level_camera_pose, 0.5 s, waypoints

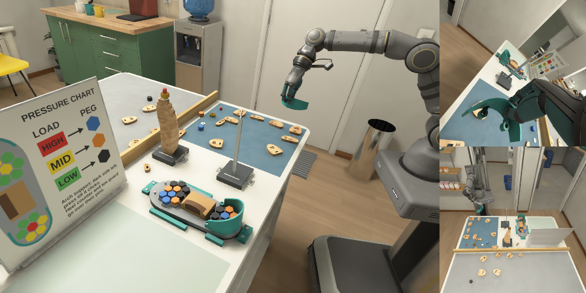R 271 399 867, -2 100 -1, -71 -2 -70, 0, tips 13 32 104, 17 44 106, 3 43 105. Base. Camera 596, 4 58 82, 100 -7 0
R568600467498600499429498430000t500500500i500500500m500500500 B500500500

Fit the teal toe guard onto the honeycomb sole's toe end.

R568600466499600499429498430000t500508497i500493497m500498499 B555590449
